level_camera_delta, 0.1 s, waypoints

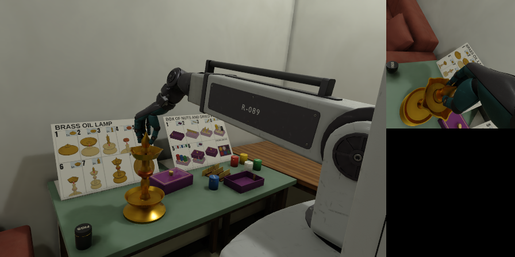R -145 224 764, 0 100 2, -94 -1 35, 22, tips 15 29 122, 21 67 123, 4 65 123, -12 60 119, -28 62 108. Base. Camera 493, 1 22 97, 100 -6 0

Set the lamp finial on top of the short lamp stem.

R499502500500500500486t501513496i500493499m501494498r500500500l500500500 B500500500
